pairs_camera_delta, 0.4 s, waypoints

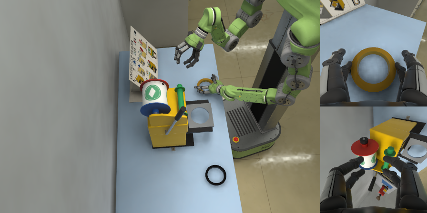R 109 -220 1453, -51 76 40, 80 25 54, 44, tips 18 -30 146, 18 30 147, -18 30 147, -18 -30 147. L 296 -149 1924, -45 -29 85, 80 -55 24, 126, tips 18 74 147, 18 -74 147, -18 -63 149, -18 63 149. Base. Camera 1667, -7 -48 -87

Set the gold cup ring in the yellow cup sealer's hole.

R: position x=+0 y=+0 z=+0 grip=-1 thumb thumb_x=+0 thumb_y=+1 thumb_z=-1 index index_x=+0 index_y=+0 index_z=+0 middle middle_x=+0 middle_y=+0 middle_z=+0 ring ring_x=+0 ring_y=+0 ring_z=+0 | L: position x=-2 y=-10 z=-19 rotation rx=-0.1 ry=-0.1 rz=-0.4 thumb thumb_x=+0 thumb_y=+0 thumb_z=+0 middle middle_x=+0 middle_y=+21 middle_z=+3 ring ring_x=+0 ring_y=-22 ring_z=+3 | base forward=+0 left=+0 turn_left=+0.0
